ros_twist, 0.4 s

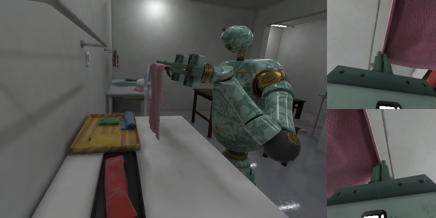R 536 96 379, 99 7 15, -15 1 99, 4. L 536 242 374, 99 -7 13, 13 1 -99, 3. Base. Camera 686 835 386, -23 -94 -26, -97 22 6

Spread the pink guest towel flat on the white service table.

right_twist: {linear: {x: 0.006, y: -0.036, z: -0.009}, angular: {x: 0.00, y: 0.31, z: -0.01}}
right_gripper: {position: 0.005}
left_twist: {linear: {x: 0.005, y: -0.036, z: -0.009}, angular: {x: -0.01, y: 0.31, z: 0.00}}
left_gripper: {position: 0.005}
cmd_vel: {linear: {x: 0.000, y: 0.000}, angular: {z: 0.000}}
